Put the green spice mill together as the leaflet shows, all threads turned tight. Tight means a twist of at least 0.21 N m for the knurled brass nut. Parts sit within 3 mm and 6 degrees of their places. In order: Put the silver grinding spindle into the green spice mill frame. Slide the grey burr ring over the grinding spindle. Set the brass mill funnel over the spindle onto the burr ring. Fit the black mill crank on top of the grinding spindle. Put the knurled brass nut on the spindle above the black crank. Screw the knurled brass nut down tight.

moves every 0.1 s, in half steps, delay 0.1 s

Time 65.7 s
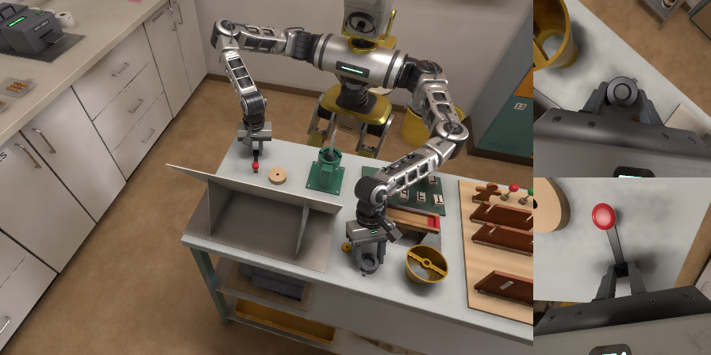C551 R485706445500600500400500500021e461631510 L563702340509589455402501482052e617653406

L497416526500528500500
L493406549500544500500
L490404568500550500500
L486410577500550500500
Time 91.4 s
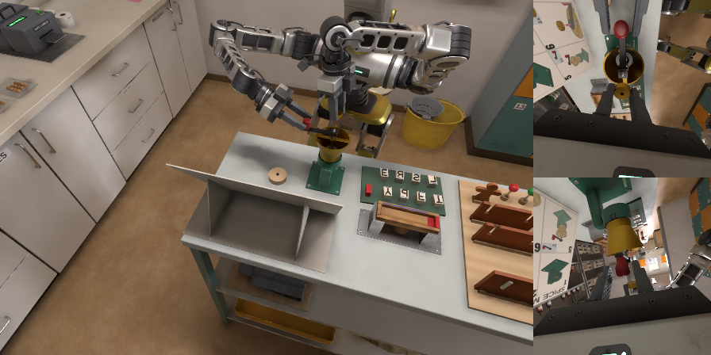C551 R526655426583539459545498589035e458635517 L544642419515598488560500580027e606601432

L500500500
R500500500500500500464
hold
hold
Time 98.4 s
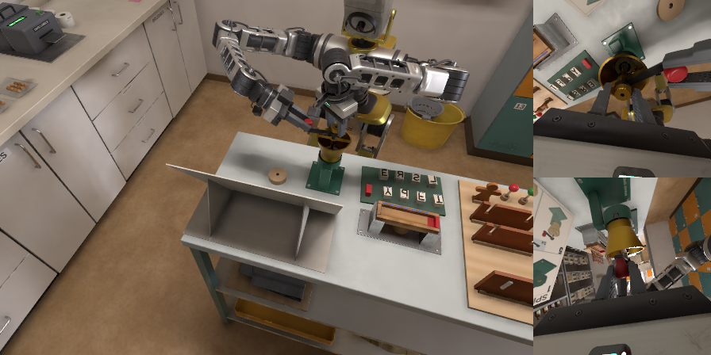C551 R527653423583549474529500596022e463630507 L544654419515598510441500581037e606617418

L500500500490388506500e539474508
L500498500487388502500
L500498500487388499500e524468518
L499500502488388498500
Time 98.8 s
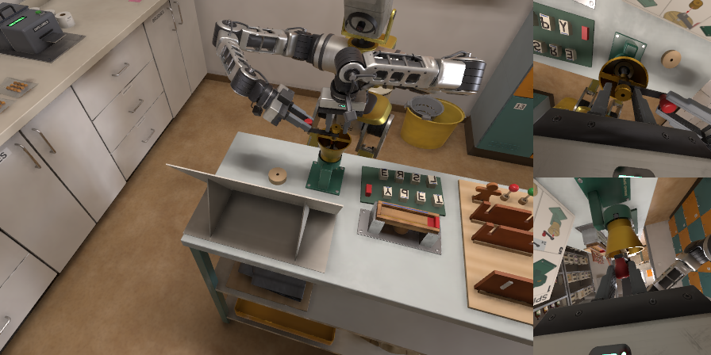C551 R527653423583549474529500596022e463630507 L545654419501600509400501509037e614612420

L500500500489386496500e508466527
L500500500493386496500
L500498500495388497500e497468530
L500500500497388498500
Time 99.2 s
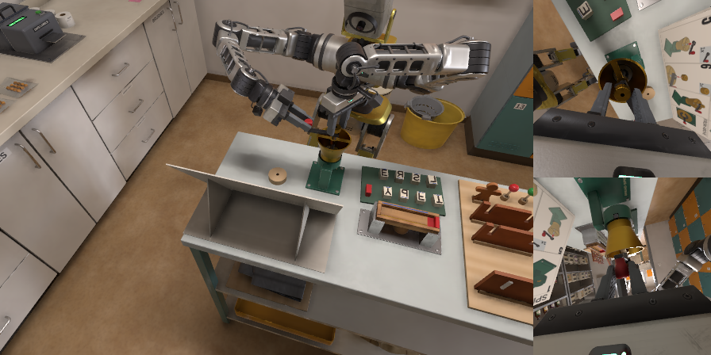C551 R527653423583549474529500596022e463630507 L544654419499600501428500431037e616605425

L500500500498388499500
L500500500500388500500e499490511
L500498500500386500500e499498502
L500500500500386500500e499502497
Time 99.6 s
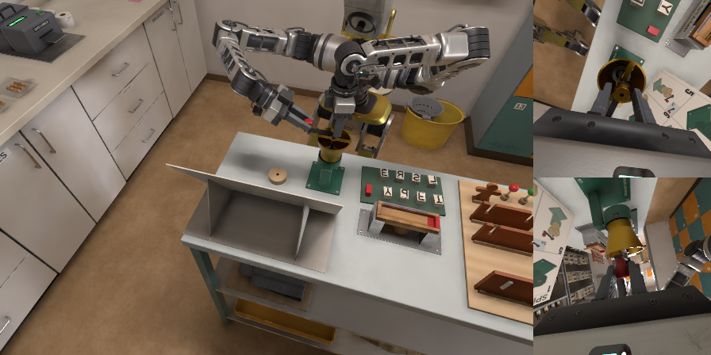C551 R527653423583549474530500596022e463630507 L544654419500600500505500400037e616600429

L500500500500388500500e501502498
L500500500500388500500e502500501
L500500500500388500500e501502498
L500500500500388500500e501502498
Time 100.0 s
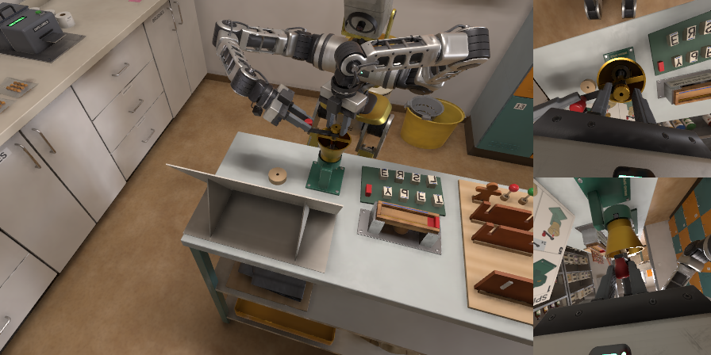C551 R527653423583549474529500596022e463630507 L544654419500600500579500438037e616601429

L500500500500386500500e501498503
L500500500498386499500e500500500
L500500500498388499500e501502498
L501500498500388500500e502498501
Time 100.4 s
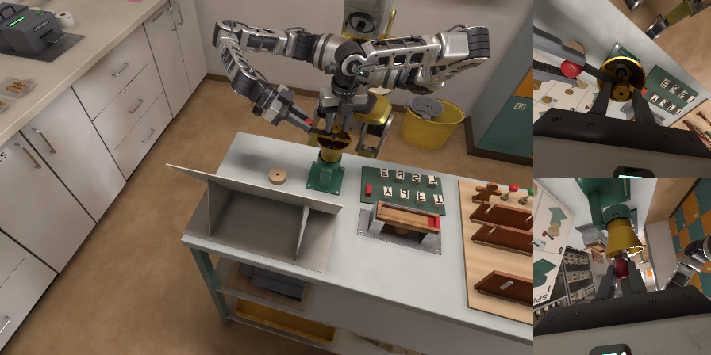C551 R527653423583549474529500596022e463630507 L544654419500600500598500519037e615601429

L500500500500386500500e502498501
L499500502498386499500
L500500500498396499479
L500500500499436502500
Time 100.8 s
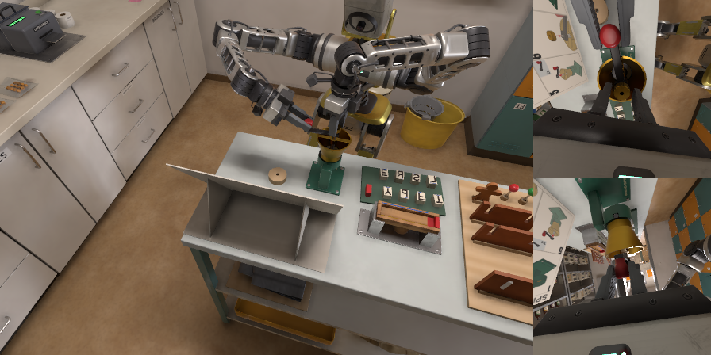C551 R527653423583549474529500596022e463630507 L544654419501600500550500587037e615600430

L500500500499476502500
L500500500500496500500
hold
hold
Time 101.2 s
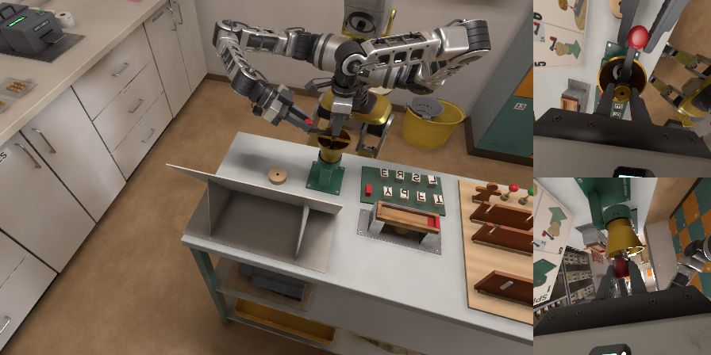C551 R527653423583549474530500596022e463630507 L544654419500600500522500597027e615598432

hold
L500500500500548500500
L500500500500598500500e504522477
L501500498502614501500
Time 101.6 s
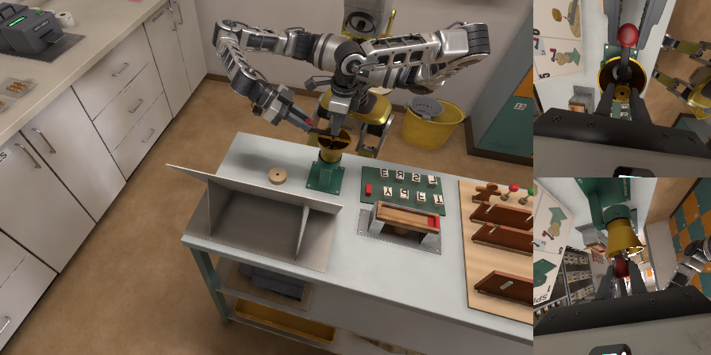C551 R527653423583549474530500596022e463630507 L544654419500600500546500589027e615599431

L500500500502614501500e503524474
L500500500500614500500
L502500501500616500500
L502500501501616498500e498526478
